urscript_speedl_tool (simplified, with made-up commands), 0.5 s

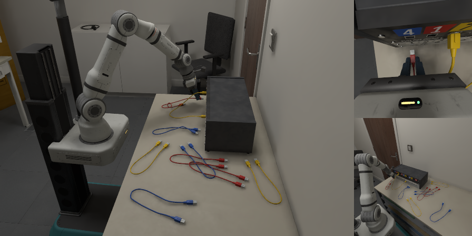R 107 691 1395, 37 93 -4, -10 0 -100, 12. Base. Camera 745, -1 51 86, 100 1 0

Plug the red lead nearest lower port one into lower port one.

speedl(in_tool([0.010, 0.000, 0.002, 0.00, 0.01, 0.00]), a=5)
rq_move(254)
set_base([0.000, 0.000, 0.000])
